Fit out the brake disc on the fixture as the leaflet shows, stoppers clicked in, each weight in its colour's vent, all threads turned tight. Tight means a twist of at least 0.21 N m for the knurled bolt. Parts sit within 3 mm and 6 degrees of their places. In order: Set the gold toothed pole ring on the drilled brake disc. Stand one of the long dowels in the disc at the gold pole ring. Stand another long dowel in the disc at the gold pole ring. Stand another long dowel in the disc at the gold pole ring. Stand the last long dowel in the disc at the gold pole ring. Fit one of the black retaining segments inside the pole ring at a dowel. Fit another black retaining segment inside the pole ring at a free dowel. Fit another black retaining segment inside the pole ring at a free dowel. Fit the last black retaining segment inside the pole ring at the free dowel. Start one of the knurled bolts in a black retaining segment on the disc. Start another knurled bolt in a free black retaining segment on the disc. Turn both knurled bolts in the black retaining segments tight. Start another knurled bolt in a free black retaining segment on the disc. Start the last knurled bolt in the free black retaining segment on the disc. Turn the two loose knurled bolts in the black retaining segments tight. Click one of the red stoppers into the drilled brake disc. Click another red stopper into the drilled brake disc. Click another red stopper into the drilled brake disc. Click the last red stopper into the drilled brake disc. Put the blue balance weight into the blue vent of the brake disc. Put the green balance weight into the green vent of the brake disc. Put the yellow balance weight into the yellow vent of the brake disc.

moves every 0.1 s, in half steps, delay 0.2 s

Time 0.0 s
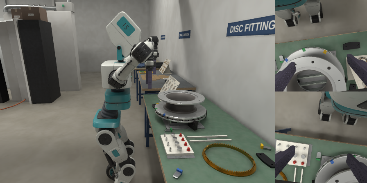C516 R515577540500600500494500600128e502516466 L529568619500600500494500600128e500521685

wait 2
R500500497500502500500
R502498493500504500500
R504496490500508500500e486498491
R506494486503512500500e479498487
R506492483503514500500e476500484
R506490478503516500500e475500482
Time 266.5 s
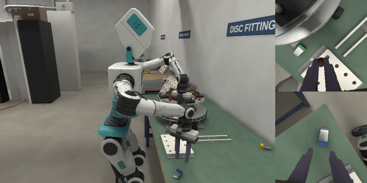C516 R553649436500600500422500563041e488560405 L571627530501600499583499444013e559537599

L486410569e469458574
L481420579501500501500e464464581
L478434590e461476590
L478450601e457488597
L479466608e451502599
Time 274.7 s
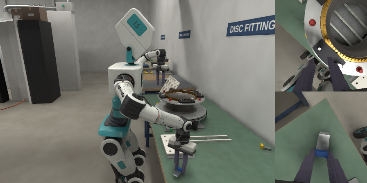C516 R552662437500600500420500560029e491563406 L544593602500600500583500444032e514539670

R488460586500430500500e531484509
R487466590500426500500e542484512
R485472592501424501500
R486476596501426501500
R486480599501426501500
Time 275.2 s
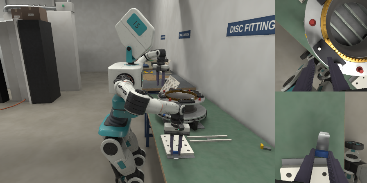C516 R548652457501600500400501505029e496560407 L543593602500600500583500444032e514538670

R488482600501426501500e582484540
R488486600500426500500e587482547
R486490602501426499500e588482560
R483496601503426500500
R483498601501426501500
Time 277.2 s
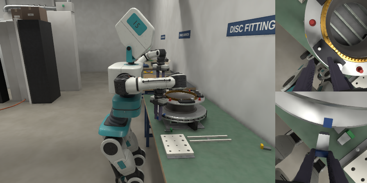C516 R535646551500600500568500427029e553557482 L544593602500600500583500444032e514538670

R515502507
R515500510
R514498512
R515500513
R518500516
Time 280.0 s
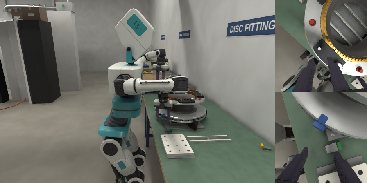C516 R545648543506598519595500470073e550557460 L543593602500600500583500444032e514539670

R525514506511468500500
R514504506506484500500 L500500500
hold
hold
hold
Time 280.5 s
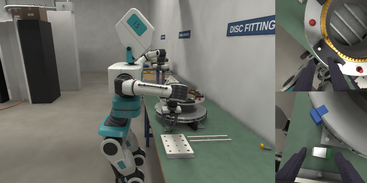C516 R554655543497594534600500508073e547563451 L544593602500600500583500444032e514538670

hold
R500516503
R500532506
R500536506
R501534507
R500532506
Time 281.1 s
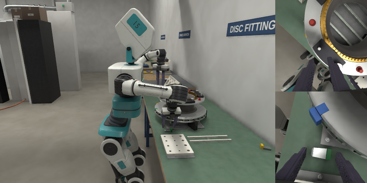C516 R554660543497594534600500507073e548567452 L544593602500600500583500444032e514538670

R500528503
R500516503
hold
R500500500
R500500500500500500470
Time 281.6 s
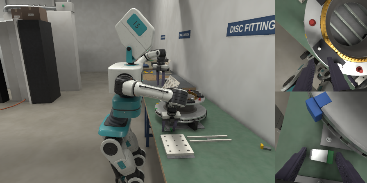C516 R554666544497594534600500507073e548571454 L544593602500600500583500444032e514538670

hold
hold
hold
hold
hold
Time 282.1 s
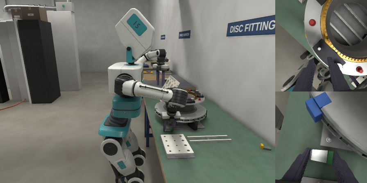C516 R554666545497594534600500507054e548571454 L544593602500600500583500444032e514538670

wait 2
R500474497
R507450490
R529446461e487460463
R550452430e473464440
R561462414e466476433
R570474408e466488441
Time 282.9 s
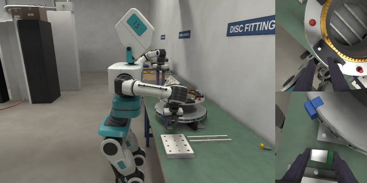C516 R558657539498594534600500507054e546565450 L544593602500600500583500444032e514538670

R576482408e470498451
R577490407e474502464
R579502409e482506476
R580508413
R577518413
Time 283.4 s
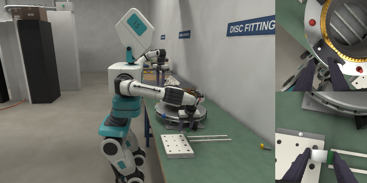C516 R579651513497594534600500507054e537562435 L544593602500600500583500444032e514538670

R571526415
R550538436
R525546460499498499500
R510544482
R504538496
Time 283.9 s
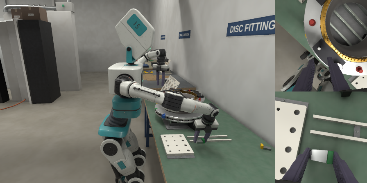C516 R596658492496594535600501508054e537569434 L544593602500600500583500444032e514539670

R500528500
R500520500
hold
R500502500
hold
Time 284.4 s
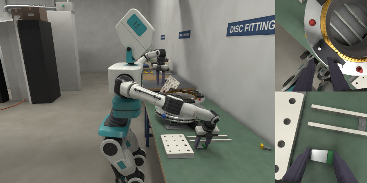C516 R597666490497594534600500508054e537574436 L544593602500600500583500444032e514539670

hold
R499504501500500500519
hold
hold
R500502500
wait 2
R500486497
R500464494
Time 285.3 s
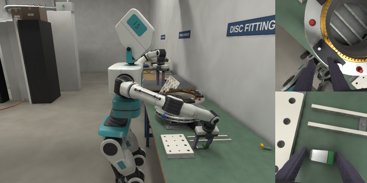C516 R597667490497594534600500508073e537574436 L544593602500600500583500444032e514539670

R502450493499492499500
R502448490496478498500
R502460490492462500468
R502478493487444498500
R503492497486432494500e529484542
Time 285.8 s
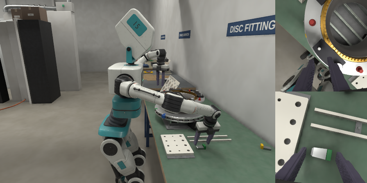C516 R597656488494595531598499520073e538569436 L544593602500600500583500444032e514539670

R504500502486428491500
R508502506488428490500
R514504509489430488500
R520504509490430487500
R522504506492430486500
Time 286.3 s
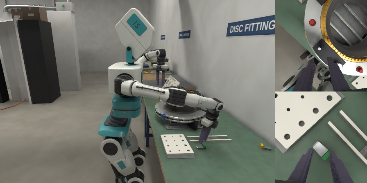C516 R598655488487598514570499571041e544566445 L544593602500600500583500444032e514538670

R520504503493432484500
R516504502496436484500
R510502502497448489500
R506502500499462493500
R503502500500478494500
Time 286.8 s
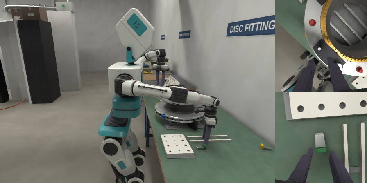C516 R604656490497600500506500600041e546566449 L544593602500600500583500444032e514538670

R501500499500492497500
hold
R500500500
hold
R499510501
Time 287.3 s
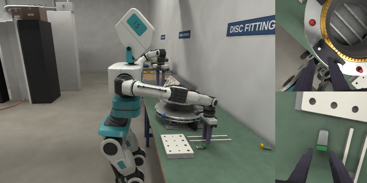C516 R604656490500600500492500600041e546566448 L544593602500600500583500444032e514538670

R499524501
R500534500
R500536500
R500534500
R500530500
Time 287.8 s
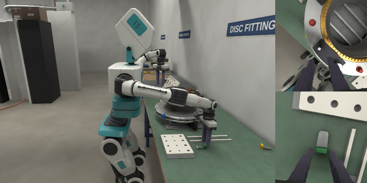C516 R604662490500600500492500600041e546569450 L544593602500600500583500444032e514538670

R500522500
R500510500
hold
hold
R500500500500502500482
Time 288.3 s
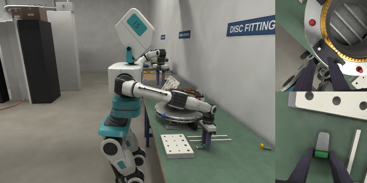C516 R604667490500600500492500600041e546572451 L544593602500600500583500444032e514538670

hold
hold
hold
hold
hold
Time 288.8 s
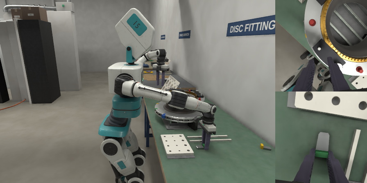C516 R604667490500600500493500600029e546572451 L544593602500600500583500444032e514538670

R500500500500498500494
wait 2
R497476500500504500500
R493452501500510500500e498466486
R476438509500532500500e492452477
R454436516501554501500
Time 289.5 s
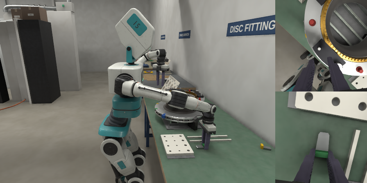C516 R604665490500600500493500600029e546571450 L544593602500600500583500444032e514538670

R444434517501566501500
R440434518501572501500
R442434520500572503500
R440434521500572503500
R439434520501574501500e483456485
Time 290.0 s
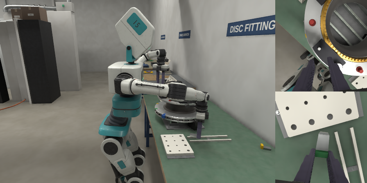C516 R592647494501600500542499591029e542558441 L544593602500600500583500444032e514538671

R440436518501574501500e481454485
R439434520500572503500
R440432521500572503500
R440434521500572503500
R442436520501572501500
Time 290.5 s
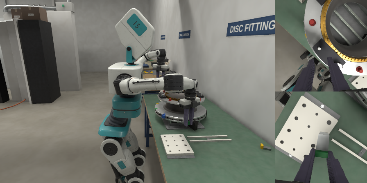C516 R573627500501600500593499535029e536544436 L544593602500600500583500444032e514538670

R442436520500574500500e480452500
R440434521499574501500e480448502
R440434521500572503500e479450504
R442436520501572501500e474448505
R439436520501572501500e472446508
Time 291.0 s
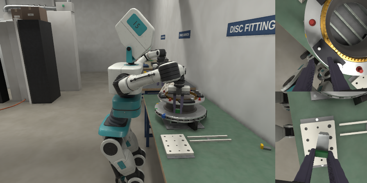C516 R557609506501600500594499466029e530531436 L544593602500600500583500444032e514538670

R440436521501572501500
R446438518499568501500
R452446516499560501500
R463458513501546501500
R476472509501530501500
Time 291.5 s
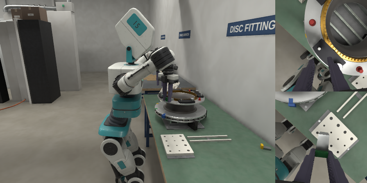C516 R542593510501600500557499418029e523519438 L544593602500600500583500444032e514538670

R489486505501516501500
hold
R500500500500500500500
hold
B500500501
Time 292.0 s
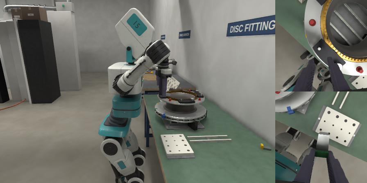C516 R536586512500600500535500406029e519514439 L544593602500600500583500444032e514538670

B500500506
B500500515
B499500526
B498500536
L499500501 B498500546
R501500501 L499500501 B498500554
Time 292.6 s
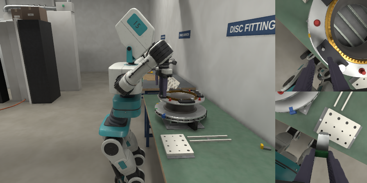C516 R537586515500600500539500408029e524514442 L541593606500600500585500448032e508538672

B498500562
L499500501 B498500567
B497500572
B497500575
B497499576
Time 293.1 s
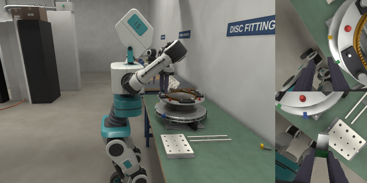C516 R541586533500600500560500420029e548514461 L522593622500600500596500471032e469539678

B497499576
R500500500 B497500574
B498500571
B498500566
B498500560
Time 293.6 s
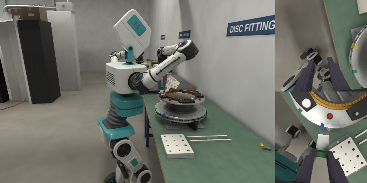C516 R539586555500600500581500441029e567514487 L495593633500600500600500500032e429539673

B498500552
B498500544
B498500535
B499500525
R500500497 L503500500 B500500514
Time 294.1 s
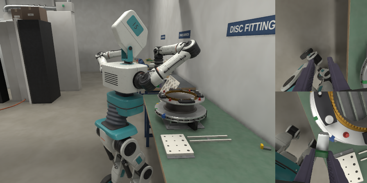C516 R534586568500600500591500458029e574514505 L476593637500600500598500519032e407539664

hold
hold
hold
hold
R483512508500514500500
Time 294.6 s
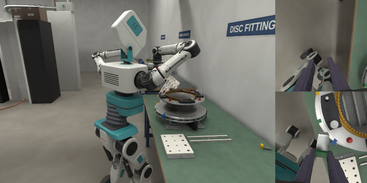C516 R533587571500600500593500463029e576514509 L471593637500600500597500524032e401538661

R464528515500530500500
R450548520500546500500
R443568524500558500500
R448586524500556500500
R458598526503550500500e459490578
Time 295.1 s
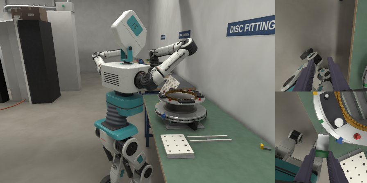C516 R524595575500600500579500439029e570509521 L471593637500600500597500524032e401538661

R462600530503546500500e454498585
R464598534501540501500e450508592
R475600538501540501500e453520589
R492602538503542500500
R509598533503538500500
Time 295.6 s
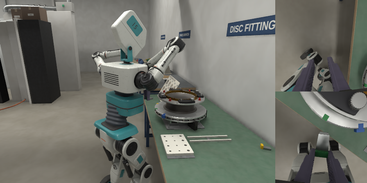C516 R513622583500600499544499410029e557510546 L471593637500600500597500524032e401538661

R519588526503534500500
R521564519503526500500
R517540512501516499500
R508520506500508500500
hold
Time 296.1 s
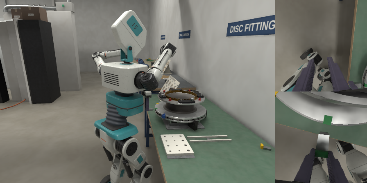C516 R515644590500600500516500401029e551518559 L471593637500600500597500524032e401538661

hold
hold
hold
R510500499500502500500
R517500498
R518500499
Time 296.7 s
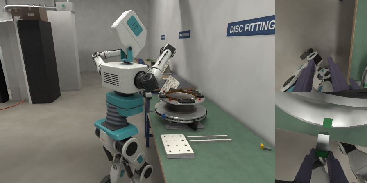C516 R516647591500600500512500401029e551520560 L471593637500600500597500524032e401538661

R517500500
R520500503
R524500502
R530500502
R532500505
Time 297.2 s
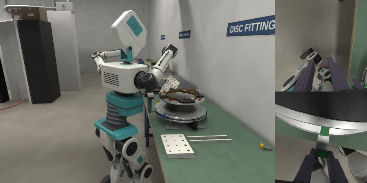C516 R521647591499600500511500401029e555520558 L471593637500600500597500524032e401538661

R531500506
R528500504
R517500500
hold
hold
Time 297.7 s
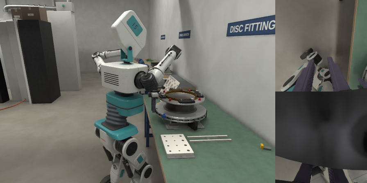C516 R529647592499600500511500401029e560522554 L471593637500600500597500524032e401538661

R500500500500500500512
hold
hold
hold
hold
hold
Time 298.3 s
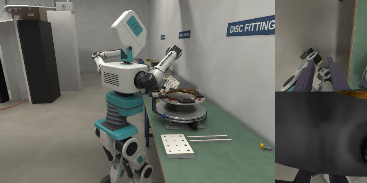C516 R530647592499600500511500401035e561522554 L471593637500600500597500524032e401538661

R489494497
R469484491
R464462474
R476436451
R489416436500502500507
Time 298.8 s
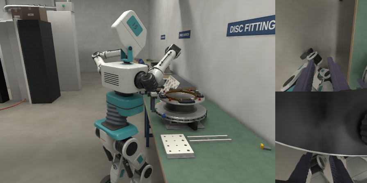C516 R525642589500600500511500401041e558517553 L471593637500600500597500524032e401538661

R497408431499502499500
R507408429
R516408430499500499500
R529408431499502496500
R541412436497504494500e537506365
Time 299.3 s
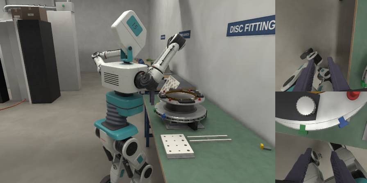C516 R525617570501600501510501401048e561502524 L471593637500600500597500524032e401539661

R555418439497504494500e555542370
R572426442499504493500e555564378
R588438447499506490500e542568394
R602450453497506489500e530570413
R610464459498506486500e523572428
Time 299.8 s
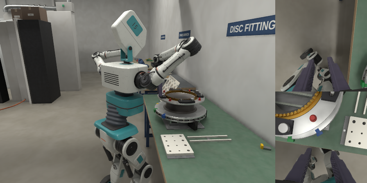C516 R543596554508600502506502400048e573514488 L471593637500600500597500524032e401538661

R617480463496508484500
R620494466496508484500
R621504468498508483500
R621514468498510483500
R620524469498510483500e501546466
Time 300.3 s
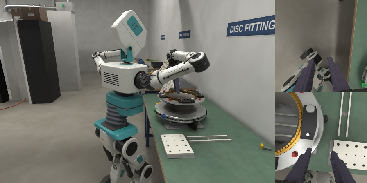C516 R574591544521598501500501400048e577532471 L471593637500600500597500524032e401538661

R618532467499508482500e496544470
R615538467498508480500e502554476
R613544465498510480500
R611548463498510480500
R608552460498510480500
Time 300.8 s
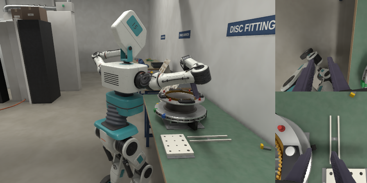C516 R606600535536593497491501400048e577546463 L471593637500600500597500524032e401538661

R604554459496510479500e498544486
R603556457496512479500
R603560454495512480500
R602560453495510480500
R597562451495510477500
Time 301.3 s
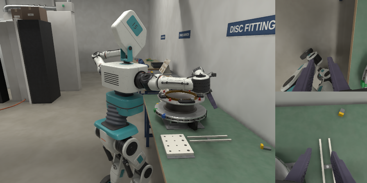C516 R635614525551586490481500402048e577556460 L471593637500600500597500524032e401538661

R595564449495510477500e508520506
R595564449493510479500
R593566447493512479500
R590564447493512479500
R588566444493510479500
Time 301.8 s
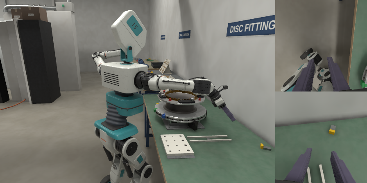C516 R661631511565574480470500405048e580559464 L471593637500600500597500524032e401538661

R586566443492510477500
R582564444491510479500
R578560448491510481500
R563550456493508484500
R543536467495506489500
